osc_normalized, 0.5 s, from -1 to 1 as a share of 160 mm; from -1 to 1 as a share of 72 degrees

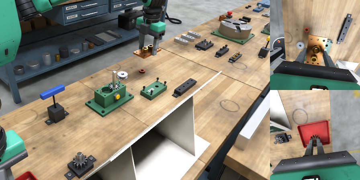R 645 -334 110, 0 0 -100, -23 -97 0, 13. L 649 349 159, 0 -1 -100, 97 -24 0, 58. Camera 985 -468 580, -34 74 -58, 88 46 7

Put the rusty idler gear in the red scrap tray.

[-0.009, 0.022, -0.066, 0.000, 0.000, 0.000, 0.99, 0.000, 0.001, 0.000, 0.000, 0.000, 0.000, 0.13]
